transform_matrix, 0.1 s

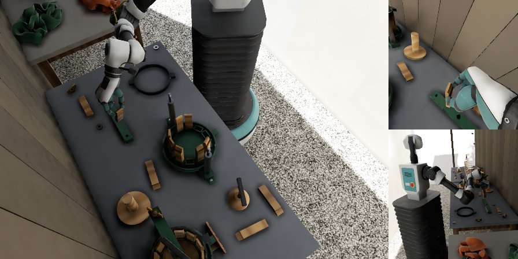R 486 -455 168, 16 16 -97, 71 -70 0, 13, tips 15 28 124, 15 65 125, 7 45 63, -10 43 56, -22 42 51. Base. Camera 1099 -182 1104, -48 1 -87, 4 100 -1
matrix: 0.682 0.713 0.165 0.486 0.694 -0.702 0.161 -0.455 0.230 0.005 -0.973 0.168; gripper: 0.013; thumb: 0.015 0.028 0.124; index: 0.015 0.065 0.125; middle: 0.007 0.045 0.063; ring: -0.010 0.043 0.056; little: -0.022 0.042 0.051
base: 0.000 0.000 0.000

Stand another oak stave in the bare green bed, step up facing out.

matrix: 0.605 0.765 0.218 0.500 0.723 -0.644 0.250 -0.401 0.332 0.007 -0.943 0.174; gripper: 0.000; thumb: 0.016 0.039 0.121; index: 0.017 0.053 0.122; little: -0.021 0.041 0.051
